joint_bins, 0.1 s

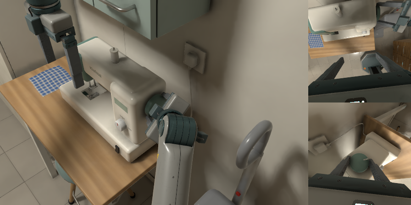R joints 44 6 -33 87 -132 67 -67, 755 91 224, 45 71 -55, -78 0 -63, 75. L joints 107 45 -89 109 105 -98 65, 556 232 398, 0 0 -100, 0 -100 0, 128. Torso joints 744. Camera 334 -346 847, 48 52 -70, 73 -68 0

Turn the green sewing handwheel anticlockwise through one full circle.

121 130 125 132 120 110 116 130 128 128 128 128 128 128 128 255 128
